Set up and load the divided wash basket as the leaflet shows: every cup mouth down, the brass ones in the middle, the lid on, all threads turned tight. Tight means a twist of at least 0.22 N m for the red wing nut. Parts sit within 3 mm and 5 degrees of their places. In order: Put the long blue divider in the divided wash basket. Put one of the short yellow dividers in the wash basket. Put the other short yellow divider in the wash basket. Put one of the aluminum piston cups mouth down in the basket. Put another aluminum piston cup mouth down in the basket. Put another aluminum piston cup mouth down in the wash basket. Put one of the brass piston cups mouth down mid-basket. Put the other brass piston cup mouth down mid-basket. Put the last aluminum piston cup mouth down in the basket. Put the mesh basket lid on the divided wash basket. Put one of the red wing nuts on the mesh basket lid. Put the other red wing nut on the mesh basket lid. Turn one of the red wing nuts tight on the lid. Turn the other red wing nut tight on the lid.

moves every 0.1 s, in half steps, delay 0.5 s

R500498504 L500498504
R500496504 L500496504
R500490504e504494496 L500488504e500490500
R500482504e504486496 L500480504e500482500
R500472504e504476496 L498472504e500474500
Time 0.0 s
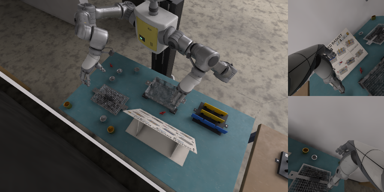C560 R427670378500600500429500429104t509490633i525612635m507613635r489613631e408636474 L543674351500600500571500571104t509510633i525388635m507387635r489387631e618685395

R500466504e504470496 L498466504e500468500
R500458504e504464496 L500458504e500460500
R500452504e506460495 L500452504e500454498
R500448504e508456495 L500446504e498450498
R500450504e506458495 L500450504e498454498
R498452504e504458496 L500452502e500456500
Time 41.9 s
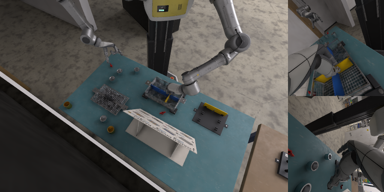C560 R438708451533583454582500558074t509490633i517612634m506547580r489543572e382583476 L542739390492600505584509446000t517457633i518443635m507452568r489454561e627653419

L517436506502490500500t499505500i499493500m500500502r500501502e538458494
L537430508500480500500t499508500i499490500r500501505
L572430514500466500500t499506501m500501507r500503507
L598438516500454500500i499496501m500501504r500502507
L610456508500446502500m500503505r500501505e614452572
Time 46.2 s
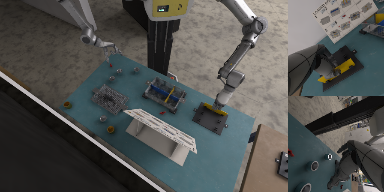C560 R438708451533583454582500558074t509490633i517612634m506547580r489543572e382583476 L612737361495600494554508584001t517462634i517436635m506453580r489456571e666656458

Lt500495498i501506498
Lt502482493i504518492m500500498r500500498
Lt503470485i506529484m500500496r500500497
Lt504467483i505532482r500500497
Lt504468483m501500497r500500497
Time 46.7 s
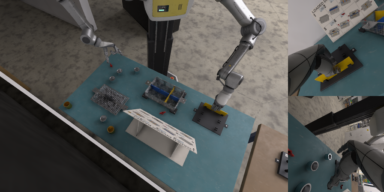C560 R438708451533583454582500558074t509490633i517612634m506547580r489543572e382583476 L612739361495600493554508584000t517457635i517440636m506453580r489456571e665657458

Lt504468483m501500497r500500497
Rt500504501i499493502 L500494502t504468483m500500497r500500497
R500504504t501507501i499489502 L500478502t504468483m500500497r500500497
R500510504t502510500i500487501 L498458502t504468483m500500497r500499497
R499518506t501510500i500489500 L489442507500506500500t504468483m500500497r500499497
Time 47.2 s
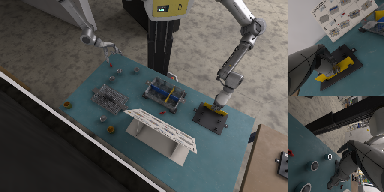C560 R438708451533583454582500558074t509490633i517612634m506547580r489543572e382583476 L612739361495600493554508584000t518455634i518443635m507453576r489456568e665657458

R497524508t501510500i500490500 L473436515500514500500t504468483m500500497
R497530508t502510500i500496500 L443438530500524500500t504468483m500499498r500499498
R497536508t501510500i500496500 L416444541500536500500t504468483m500499498
R497542510500502502500t501503500i500496500 L402454547500544500500t504468483m500499499r499499499
R495546511t500499500i500501500e492546515 L399462549500550500500t504468483m500499499r499499499
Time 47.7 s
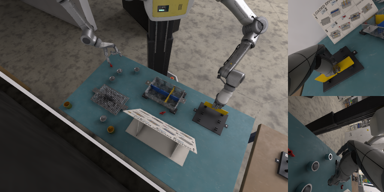C560 R438711451533583454582500558055t510501634i516597636m506547580r489543572e382586477 L611731361496600493555508583000t518455634i518442635m507453571r489456563e668653458

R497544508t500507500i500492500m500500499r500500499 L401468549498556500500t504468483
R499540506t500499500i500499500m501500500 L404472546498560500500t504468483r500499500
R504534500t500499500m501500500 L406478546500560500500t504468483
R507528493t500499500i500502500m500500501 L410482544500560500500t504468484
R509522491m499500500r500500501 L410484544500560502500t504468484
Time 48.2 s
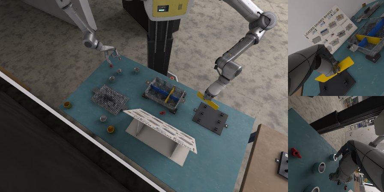C560 R437722453532583454582500557042t512510634i516590636m506547580r489543572e379597479 L589717371494600493580508559000t518455634i518442635m507452568r489454560e669643451

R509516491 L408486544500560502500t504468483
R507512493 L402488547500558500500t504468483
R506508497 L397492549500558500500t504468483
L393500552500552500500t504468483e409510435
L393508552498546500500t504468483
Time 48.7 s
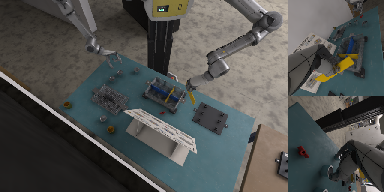C560 R438731452532583454582500557040t512512634i516589636m507547581r489543571e379607480 L564712383492600495599509508000t518455634i518442635m507451568r489453560e661634433

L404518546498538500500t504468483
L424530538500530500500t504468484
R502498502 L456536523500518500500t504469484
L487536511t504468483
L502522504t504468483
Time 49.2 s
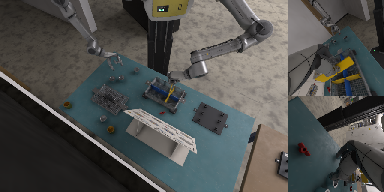C560 R438733451532583454582500557039t512513634i516588636m506547580r489543572e379610480 L536712396490599498591508459000t518455634i518442635m507451568r489453560e639636416

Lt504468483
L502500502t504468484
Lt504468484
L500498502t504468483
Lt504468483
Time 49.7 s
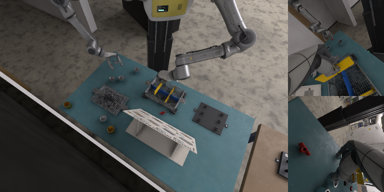C560 R438733451532583454582500557039t512513634i516588636m506547580r489543572e379610480 L525720401490600500584508446000t518455634i518442635m507451568r489453560e627643413

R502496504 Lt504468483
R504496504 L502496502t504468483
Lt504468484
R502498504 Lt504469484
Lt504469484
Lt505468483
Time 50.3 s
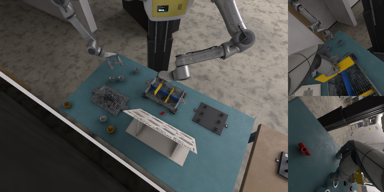C560 R438733451532583454582500557039t512513634i516588636m506547580r489543572e379610480 L525720401490600500584508446000t518455634i518442635m507451568r489453560e627643413

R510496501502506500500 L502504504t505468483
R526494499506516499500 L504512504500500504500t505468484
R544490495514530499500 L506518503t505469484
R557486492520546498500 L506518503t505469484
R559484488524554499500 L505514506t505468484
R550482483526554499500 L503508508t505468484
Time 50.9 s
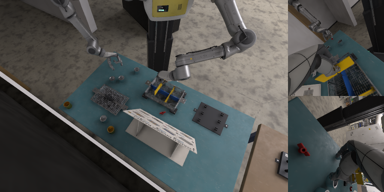C560 R439733451531583454582500557039t512513634i516588636m506547580r489543572e379610480 L525720401490600500584508446000t518455634i518442635m507451568r489453560e627643413

R540482476526554497500 L502506504502500498500t505468484
R529482469524556497500 L500506500506500495500t505468483
R516482462524558499500 L500508498508500495500t505468483
R506480459524558499500 L500512500506500497500t505468483e483502494
R495482456524556497500 L500510502t505468483
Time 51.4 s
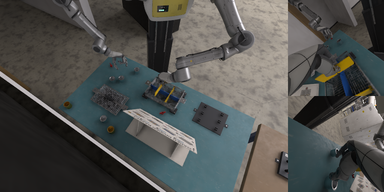C560 R451730448517590461597492522039t512513634i516588636m506547580r489543572e379615489 L526725402489599500584510446000t518455634i518442635m507451568r489453560e627646415

R483484454524556499500 Lt505469484
R473490453524556499500 Lt505469484
R465498451522554500500 Lt505468484
R470514463516540500500 Lt505468484
R486532481508520501500 Lt505469484
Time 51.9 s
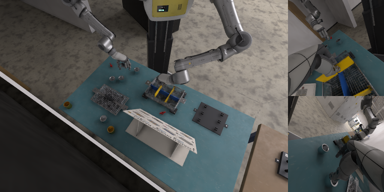C560 R455726439503598480594490468039t512513634i516588636m506547580r489543572e383629508 L525727401491600505584510447000t518455634i518442635m507451568r489453560e623647414

R498532496 L502500504500500500500t505468483
R502514502 Lt505468483
R502502502 Lt505468483
Lt505468484
Lt505469484
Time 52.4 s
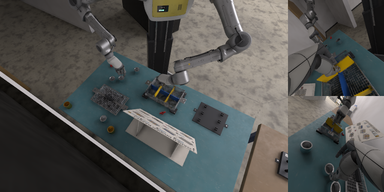C560 R447727428500600500571500430039t512513634i516588636m506547580r489543572e387641512 L525728401492600505584510447000t518455634i518443635m507451568r489453560e623647414

R502506502t500501500i500498500 L502494502t505469484
R502520502i500497500r500500499 L502484504t505468484
R500528502t500511499i501488499m500500498r500501498 L502474502t505468484
R500530502t500501500i500498500m501500500r500501500 L502468502t505469484
R500530502t500501500i500498500m500500501r500500501 L502472504496500502500t505468483
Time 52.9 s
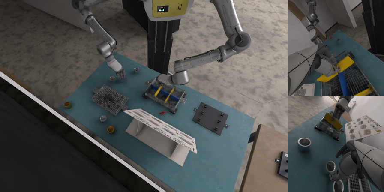C560 R447731428500600500571500429039t512513634i516588636m506547580r489543572e388643513 L525728401492600505584510447000t518455634i518442635m507451568r489453560e623647414

R500526502t500501500i499497500m500500501 L502480504489500507500t505468483
R502516502i500495500 L503488506485500512500t505468483
Rt501504500i500498500 L503494508485500512500t505468484
R502500502t500500501i500501500 L505498506487500509500t505469484
Rt501513498i502486497m500500499r500500498 Lt505469484
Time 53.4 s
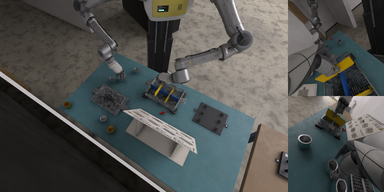C560 R447738428500600500571500429031t513518634i517582635m507547579r489544571e390648512 L525722401491600504584510447000t518455634i518443635m507451568r489453560e625644413

Rt502526494i503473493m500500496r500500497 Lt505469484
Rt503535489i504465488r500500497 Lt505468484
Rt503534489m500500497r500500497 Lt505468484
Rt503536489i506465488m500500497r500500497 Lt505469484
Rt502528493i505472492m500500497r500500497 L502498504t505468484
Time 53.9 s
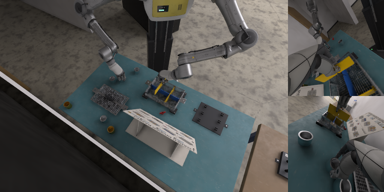C560 R447741428499600500571500429028t513519634i516580636m507547580r489543572e391649512 L525720401483598493583510446000t518455634i518443635m507451568r489453560e631644416

Rt501519496i504480495m500500497r500501497 Lt505468483
Rt500516496i503483496m500500497r500501497 L502500504t505468483
Rt500516497m500500497r500501497 Lt505468484
Rt501517497m500500497r500501497 L502498504t505468484
Rt501517497m500501497 Lt505469484
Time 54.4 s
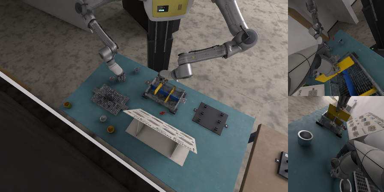C560 R447741428499600500571500429024t514522634i515577635m507547574r489544567e391649512 L525720401483598493583510446000t518455634i518443635m507451568r489453560e631644416

Rt501518496r500501498 L502500502502500500500t505468484
Rt500518496m500501499r500501499 L500506500508500495500t505468484
Rt500517496m500501499r500501499 L500514500511500491500t505468484
Rt500517497 L500516500509500493500t505468483
Rt500517497 L502516502t505468483
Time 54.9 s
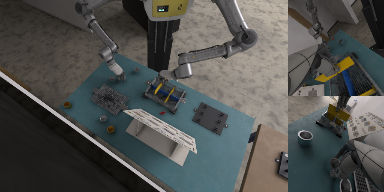C560 R447741428500600500571500429025t514521634i516577635m507547570r489545562e391649512 L525720402483598493583510446000t518455634i518443635m507451568r489453560e631644416

Rt500517497 L503512506
Rt500518497 L505508508502500500500t505468484
Rt500518497 L502506504504500498500
Rt500518496 L500508500508500495500e481496490
Rt500517496 L498512498508500495500
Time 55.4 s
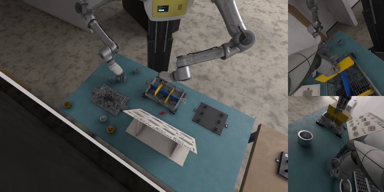C560 R447741428500600500571500429026t514521634i516577635m507549567r489546560e391649512 L525724401488599499584510446000t518455634i518443635m507451568r489453560e627646415

Rt500517496 L500512500
Rt500517497 L502508502502500498500
Rt500517497
Rt500517497
Rt500518497
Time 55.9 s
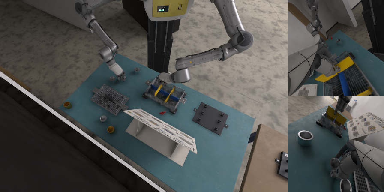C560 R447741428499600500571500429026t514521634i516577635m507549567r489546560e391649512 L525726402490599504584510447000t518455634i518443635m507451568r489453560e624646414

Rt500518497 L503498506
Rt500518497 L505488506
Rt500518496 L504478504
Rt500518496 L502472502
Rt500517496 L502470502498500502500
Rt500517497 L502476504491500507500
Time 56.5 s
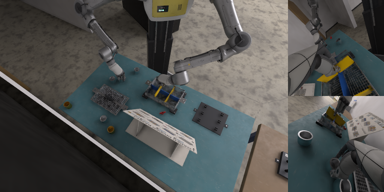C560 R447741428499600500571500429026t514521634i516577635m507549567r489546560e391649512 L525728401491599505584510447000t518455634i518443635m507451568r489453560e623646414

Rt500517497 L505484506483500510500
Rt500517497 L505492508481500512500
Rt500518497 L505494508485500512500
Rt500517497 L503496506491500507500
Rt499517497
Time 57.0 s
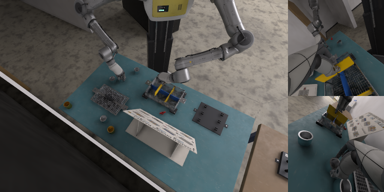C560 R447741428500600500571500429026t514521634i516577635m507549567r489546560e391649512 L525722401490599504584510447000t518455634i518443635m507451568r489453560e627643413

R500498502t499517496
Rt499518496
Rt499517496
Rt499517497
Rt499517497 L502502502504500498500
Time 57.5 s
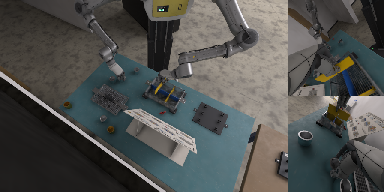C560 R447741428499600500571500429026t514521634i516577635m507549567r489546560e391649512 L526720402482598491583510445000t518455634i518443635m507451568r489453560e632644416

Rt499517497 L500510500511500493500
Rt499518497 L498516498513500491500
Rt499518497 L498518498509500493500
Rt499518497 L502514502
Rt499517496 L505510508
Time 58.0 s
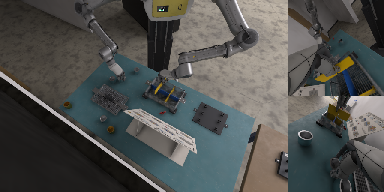C560 R447741428499600500571500429026t514521634i516577635m507549567r489546560e391649512 L526720402483598491583510446000t518455634i518443635m507451568r489453560e631644416

Rt499517496 L505508508502498498500
Rt499517496 L502506502506498495500
Rt499517497 L498508498508500495500
Rt499517497 L498512498508500497500
Rt499517497 L500510498504500498500
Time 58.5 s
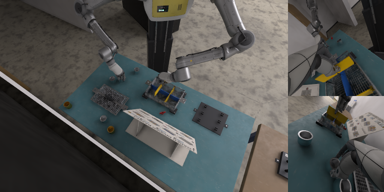C560 R447741428499600500571500429026t514521634i516577635m507549567r489546560e391649512 L526725402488599499584510446000t518455634i518443635m507451568r489453560e627646415

Rt499518497
Rt499518497
Rt499518497
Rt499517496
Rt499517496
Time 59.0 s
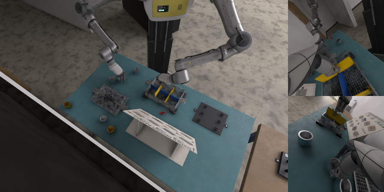C560 R447741428500600500571500429026t514521634i516576635m507549567r489546560e391649512 L525728401491599505585510448000t518455634i518443635m507451568r489453560e624647414

Rt499518496
Rt499517497 L500500502
Rt499517497
Rt499517497
Rt499518497 L502498502
Rt499518497 Le496494496
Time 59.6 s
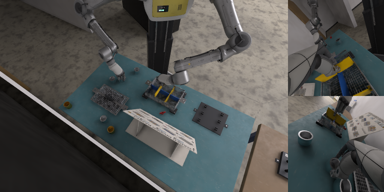C560 R447741428499600500571500429026t514521634i516577635m507549567r489546560e391649512 L525728401491600505584510447000t518455634i518443635m507451568r489453560e624647414

Rt499518496
Rt499517496
Rt499517496 L502502502
Rt498517497 L502514502
Rt498517497 L502528502
Rt498517497 L500536502500502500500
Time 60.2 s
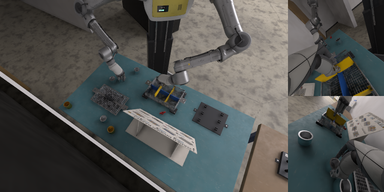C560 R447741428499600500571500429026t514521634i516577635m507549567r489546560e391649512 L525728401492600504584510447000t518455634i518443635m507451568r489453560e623646414

Rt498518497 L500538504
Rt498518497 L502530502
Rt498518496 L502520502
Rt498518496
Rt498518496
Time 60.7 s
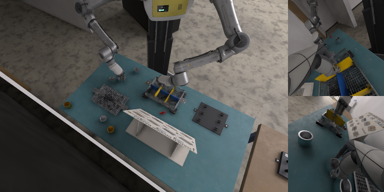C560 R447741428499600500571500429026t514521634i516576635m507549567r489546560e391649512 L525733401492600505584510447000t518455634i518442635m507451568r489453560e621650415

Rt498517497 L502498502
Rt498517497
R502494502t498517496 Lt505476489i504525488
R502476502t498518496 L502498502498500502500t502491497i501509497
R504456498504502498500t498518496 Lt500501500i500499500
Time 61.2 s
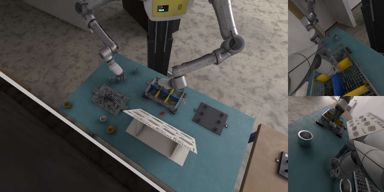C560 R447741428499600500571500429026t514521634i516577635m507549567r489546560e391649512 L525739401492600505584510447000t518455634i518443635m507451568r489453560e620653416

R509450473519510494500t498517497
R514454442539518492500t498519496i503481495e475486394 L502496502502500500500
R518460426549524491500t498523495i503478494e482494369 L500482500t500500499i500500499
R520464427553526490500t499526493i503474492e492496368 L500466500
R522466439553526490500t500530492i504471491 L502452502t499505500i499495500m500500501r500501501
R525464451553528488500t500533490i505468489 L498444504496500504500t498511500i498490500m500502504r500502505e517468488
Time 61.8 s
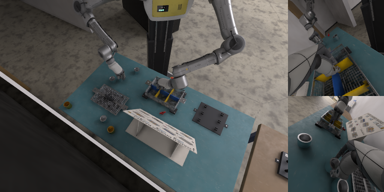C560 R448735427501600503569501428026t514521634i516577635m507549567r489546560e388645507 L525739401491599504584510447000t517457634i518441636m507451568r489453560e620653417

R528466461553528488500t501536489i506465487 L478442498491498513500t498513500i498487500m500503506r501503507
R529470467553526490500t501536489 L455446491486494524500t498512500i499488500m500500506r501502507
R529474473553526490500t501536489 L440448486482494534500t498510500i499489500m500500504r500501505
R532474477553526488500t500536488 L437452491478494541500t498510500i500490500r500500504
R532474482553526488500t500536488 L444454502474492543500t498511500i500490500m500500502
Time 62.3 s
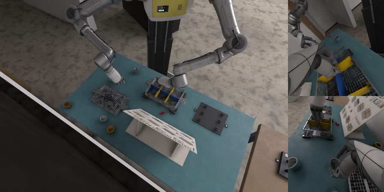C560 R453726411516588546553531421025t514521634i517576635m507549567r489546560e387645476 L525731401491599505584510447000t517460634i518437635m507451568r489454561e623648414

R533476488553526490500t500536489 L453454515474490543500t498509500i500492500m499500505
R536476494553528490500t500536489 L467452530474492543500i500496500
R536476498553528488500t500536489 L476452539474492543500m500500503
R539476504551526489500t500536489 L483452548475492545500
R541476508551526491500t500536489 L492452557475492545500
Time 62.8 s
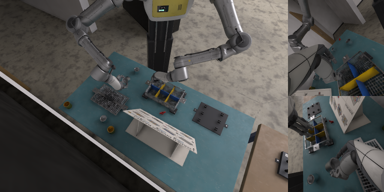C560 R462717404539553575540564434025t514521634i515576635m507549567r489546560e393650458 L510717397464593488582525448026t514478634i516419635m507453576r489456571e626652418

R544476517553526490500t500536489 L509454569474492543500
R547474529553526488500t500536489 L520458578476492541500
R553474541551526489500t500536489 L518466573482494534500
R555474546547524491500t500536489 L508478557487496526500
R544478540537520492500t500536489 L491494527491498513500
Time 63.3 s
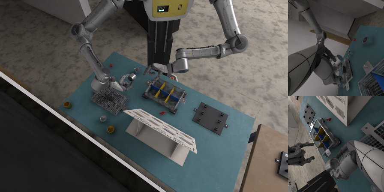C560 R472709403563508577534586463025t514521634i516576635m507549567r489546560e398655452 L501703405434567466572543446037t513486634i516413635m507453580r489456571e635668435

R531484527525514493500t500536489 L480506500
R516492514514506497500t500536489 L485506494500500502500
Rt500536489
Rt500536489
Rt499536489
